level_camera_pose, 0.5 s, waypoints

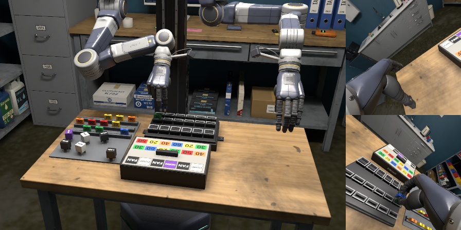R -34 566 1177, -1 100 -3, -17 -3 -98, 3, tips 15 37 124, 24 55 126, 7 56 125, -10 42 56, -22 42 51. L 319 496 935, -1 100 1, 17 0 99, 96, tips 15 12 123, 21 -106 124, 4 -106 125, -13 -107 122, -28 -104 102. Base. Camera 1566, 0 46 89, 100 0 0
R491641544499600497483497402003t500500500i500500500m500500500r500500500l500500500 L580624484499600501517500599096t500500500i500500500m500500500r500500500l500500500 B500500500

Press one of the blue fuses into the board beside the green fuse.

R496648543499600496483496402000t502522491i497488495m499491495
